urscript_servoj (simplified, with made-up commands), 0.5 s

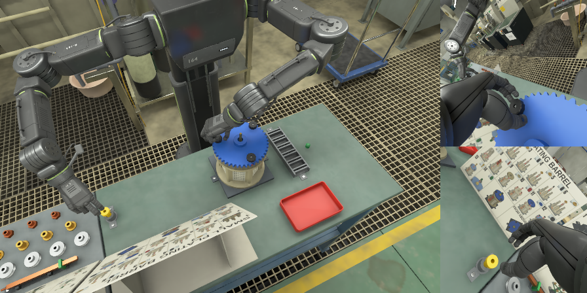R joints 110 106 -120 101 99 -46 -28, 397 -519 125, 1 0 -100, 96 29 1, 37, tips 13 14 104, 20 63 105, 5 64 105, -8 34 55, -18 32 50. L joints 91 13 -96 95 117 -56 -48, 392 -110 182, 0 0 -100, 50 87 0, 33, tips 13 -16 104, 20 -62 105, 5 -60 105, -8 -34 55, -18 -33 50. Torso joints 767. Base. Camera 837 -281 824, -53 21 -82, 44 89 -6
right: servoj([1.9259, 1.8483, -2.0951, 1.7584, 1.7317, -0.8089, -0.4869])
right: rq_move(138)
right: set_thumb([0.013, 0.014, 0.104])
right: set_index([0.020, 0.063, 0.105])
right: set_middle([0.005, 0.064, 0.105])
right: set_ring([-0.008, 0.034, 0.055])
right: set_little([-0.018, 0.032, 0.050])
left: servoj([1.5943, 0.2308, -1.6838, 1.6529, 2.0496, -0.9808, -0.8408])
left: rq_move(151)
left: set_thumb([0.013, -0.016, 0.104])
left: set_index([0.020, -0.062, 0.105])
left: set_middle([0.005, -0.060, 0.105])
left: set_ring([-0.008, -0.034, 0.055])
left: set_little([-0.018, -0.033, 0.050])
set_torso([0.767])
set_base([0.000, 0.000, 0.0000])

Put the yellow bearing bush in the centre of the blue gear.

right: servoj([1.9255, 1.8467, -2.0982, 1.7568, 1.7328, -0.8055, -0.4880])
right: rq_move(137)
right: set_ring([-0.008, 0.034, 0.054])
right: set_little([-0.018, 0.033, 0.050])
left: servoj([1.8481, 0.2517, -1.9517, 1.9093, 1.5785, -0.5595, 0.2307])
left: rq_move(177)
left: set_thumb([0.012, -0.021, 0.105])
left: set_index([0.020, -0.059, 0.105])
left: set_middle([0.005, -0.057, 0.105])
left: set_little([-0.017, -0.033, 0.049])
set_torso([0.768])
set_base([0.000, 0.000, -0.0003])
